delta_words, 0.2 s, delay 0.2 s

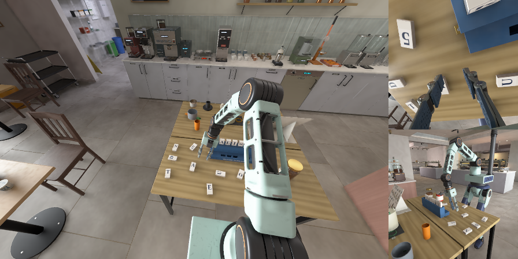R 65 750 493, -22 97 -14, 96 19 -22, 47. Base. Camera 822, 0 71 70, 100 0 0

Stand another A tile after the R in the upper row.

R left 52 down 9 near 14 tipnear 15 ccw 1 tipright 5 B500500500
